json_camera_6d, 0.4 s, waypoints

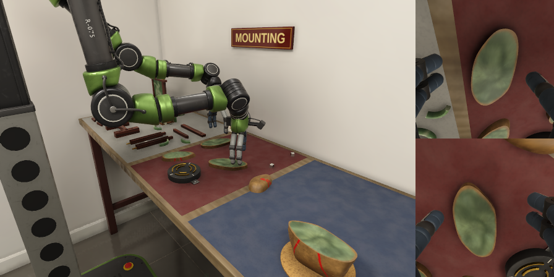R 113 52 957, 5 93 37, -33 37 -87, 92, tips 0 -55 145, 12 54 147, -12 54 146. L 50 -49 1202, 3 95 32, 49 27 -83, 92, tips 0 55 145, 12 -54 147, -12 -54 147. Base. Camera 480, -4 -93 -38
{"right": {"position": [0.113, 0.052, 0.957], "rotation": [0.943, 0.081, -0.323, -0.330, 0.369, -0.869], "gripper": 0.092, "thumb": [0.000, -0.055, 0.145], "index": [0.012, 0.054, 0.147], "middle": [-0.012, 0.054, 0.146]}, "left": {"position": [0.050, -0.049, 1.202], "rotation": [0.873, -0.185, 0.450, 0.486, 0.268, -0.832], "gripper": 0.092, "thumb": [0.000, 0.055, 0.145], "index": [0.012, -0.054, 0.147], "middle": [-0.012, -0.054, 0.147]}, "base": [0.000, 0.000, 0.000]}

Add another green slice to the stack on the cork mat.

{"right": {"position": [0.093, 0.049, 0.975], "rotation": [0.946, 0.082, -0.315, -0.322, 0.362, -0.875], "gripper": 0.093, "thumb": [0.000, -0.055, 0.145], "index": [0.012, 0.054, 0.147], "middle": [-0.012, 0.054, 0.146]}, "left": {"position": [0.050, -0.049, 1.202], "rotation": [0.873, -0.185, 0.451, 0.486, 0.268, -0.832], "gripper": 0.093, "thumb": [0.000, 0.055, 0.145], "index": [0.012, -0.054, 0.147], "middle": [-0.012, -0.055, 0.147]}, "base": [0.000, 0.000, 0.000]}
